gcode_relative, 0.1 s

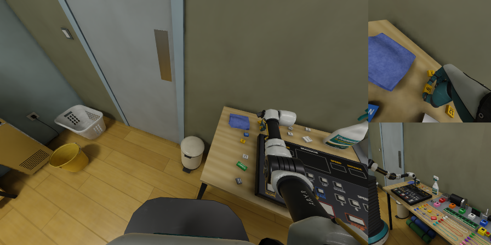R 624 -477 15, 0 0 -100, 96 -29 0, 11, tips 15 27 124, 15 63 125, 6 44 70, -10 40 62, -21 40 56. Base. Camera 77 0 649, 66 4 -75, 5 -100 0

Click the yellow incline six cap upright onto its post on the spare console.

G91 G1 X0.1 Y-0.1 Z4.9 A0.0 B0.0 C0.0 S0.0
